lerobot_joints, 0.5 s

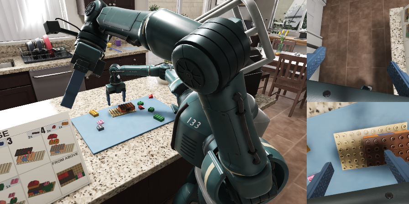R joints 80 89 -80 80 -92 88 55, 375 -609 90, 2 -3 -100, -90 -44 -1, 90. L joints 156 5 -119 79 -61 104 -118, 433 96 451, 39 49 -78, 28 -87 -41, 110. Torso joints 437. Base. Camera 300 500 646, -13 -88 -46, -99 14 1
{"right_j1.pos": 80.3, "right_j2.pos": 88.9, "right_j3.pos": -80.2, "right_j4.pos": 80.5, "right_j5.pos": -91.9, "right_j6.pos": 88.4, "right_j7.pos": 55.2, "right_grip.pos": 82, "left_j1.pos": 156.2, "left_j2.pos": 5.3, "left_j3.pos": -118.8, "left_j4.pos": 79.1, "left_j5.pos": -61.0, "left_j6.pos": 104.4, "left_j7.pos": -117.6, "left_grip.pos": 100, "t1.pos": 437.2, "forward.pos": 0.0, "left.pos": 0.0, "turn_left.pos": 0.0}

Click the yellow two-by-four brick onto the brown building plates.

{"right_j1.pos": 85.6, "right_j2.pos": 68.4, "right_j3.pos": -84.4, "right_j4.pos": 59.0, "right_j5.pos": -96.3, "right_j6.pos": 85.6, "right_j7.pos": 47.1, "right_grip.pos": 44, "left_j1.pos": 156.2, "left_j2.pos": 5.3, "left_j3.pos": -118.8, "left_j4.pos": 79.0, "left_j5.pos": -61.0, "left_j6.pos": 104.5, "left_j7.pos": -117.6, "left_grip.pos": 100, "t1.pos": 436.7, "forward.pos": -0.1, "left.pos": 0.0, "turn_left.pos": 0.0}
